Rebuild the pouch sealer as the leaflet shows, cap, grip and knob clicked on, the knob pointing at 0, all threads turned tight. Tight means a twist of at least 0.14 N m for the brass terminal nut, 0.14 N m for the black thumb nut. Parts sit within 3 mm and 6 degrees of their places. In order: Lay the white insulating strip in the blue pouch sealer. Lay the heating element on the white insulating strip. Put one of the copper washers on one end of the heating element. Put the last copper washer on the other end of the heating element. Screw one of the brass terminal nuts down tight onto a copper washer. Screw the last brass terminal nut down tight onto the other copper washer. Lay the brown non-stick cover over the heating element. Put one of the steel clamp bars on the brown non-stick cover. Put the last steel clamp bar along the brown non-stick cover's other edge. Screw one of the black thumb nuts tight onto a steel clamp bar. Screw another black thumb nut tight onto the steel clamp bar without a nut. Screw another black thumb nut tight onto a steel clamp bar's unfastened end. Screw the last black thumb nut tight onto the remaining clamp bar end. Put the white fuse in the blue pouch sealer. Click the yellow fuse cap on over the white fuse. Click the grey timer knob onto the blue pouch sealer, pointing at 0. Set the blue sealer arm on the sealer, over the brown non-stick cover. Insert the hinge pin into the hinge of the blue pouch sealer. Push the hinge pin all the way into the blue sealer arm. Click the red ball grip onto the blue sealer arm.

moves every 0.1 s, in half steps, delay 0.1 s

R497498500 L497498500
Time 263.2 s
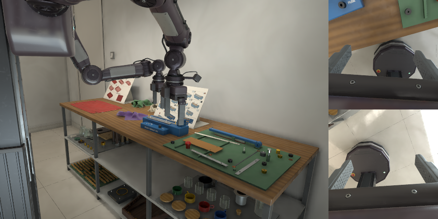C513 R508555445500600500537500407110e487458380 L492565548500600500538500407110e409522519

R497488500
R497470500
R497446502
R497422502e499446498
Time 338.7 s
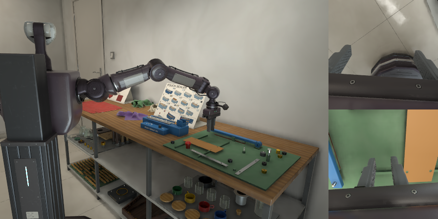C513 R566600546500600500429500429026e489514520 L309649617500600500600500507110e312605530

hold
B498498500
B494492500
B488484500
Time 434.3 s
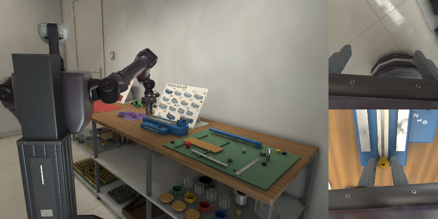C513 R473600629500600500436500423026e475501557 L324649620500600500600500506110e325605533

hold
hold
R499498498500500500474
hold
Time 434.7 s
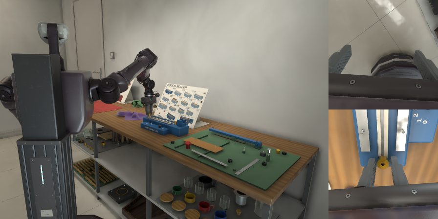C513 R473600629500600500436500423026e475501557 L324649620500600500600500506110e325605533

hold
hold
hold
hold
R498498497500506500500
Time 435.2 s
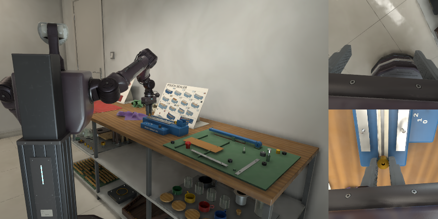C513 R473600629500600500436500423019e475501557 L324649620500600500600500506110e325605533

R498498497500542500500
R498498497500582500500e514524505
R498498497500598500500
R498498497502602499500
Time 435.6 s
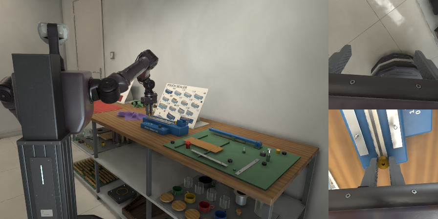C513 R473600629500600500411500455019e478505557 L324649620500600500600500506110e325605533

R498498497502602499500
R496498495500602500500
R495498496500602500500
R495498496500602500500
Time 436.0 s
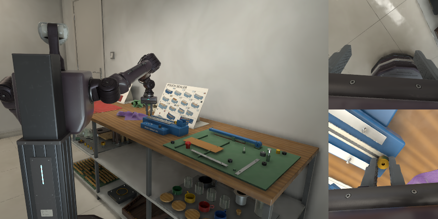C513 R473600629501600500405501531019e480509557 L324649620500600500600500506110e325605533

R495498496501600502500e499510508
R495496496501600502500e496502505
R495496496500600500500e494498505
R493496498500602500500
